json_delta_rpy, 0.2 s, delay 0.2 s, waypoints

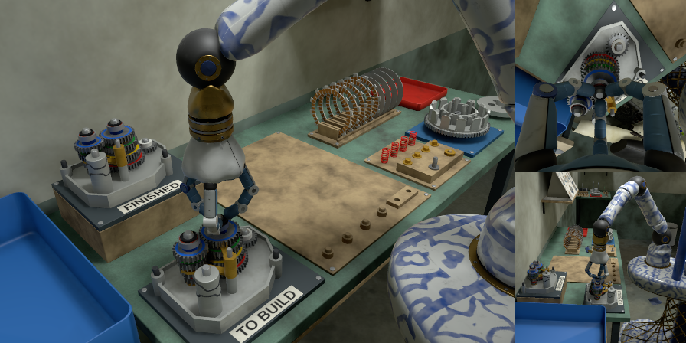R 304 386 110, 1 1 -100, -86 -52 -1, 18, tips 0 -18 132, 15 8 132, -15 9 132. Base. Camera -231 552 528, 79 -34 -51, -42 -91 -3

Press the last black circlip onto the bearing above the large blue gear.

{"arm": {"position": {"x": 0.0, "y": 0.0, "z": -10.0}, "rotation": {"roll": 0.0, "pitch": 0.0, "yaw": -0.9}, "grip": 0.03, "thumb": {"thumb_x": 0.0, "thumb_y": 16.4, "thumb_z": -12.1}, "index": {"index_x": -22.5, "index_y": -11.5, "index_z": -19.5}, "middle": {"middle_x": 20.6, "middle_y": -12.5, "middle_z": -18.5}}, "base": {"forward": 0.4, "left": -0.6, "turn_left": 0.0}}
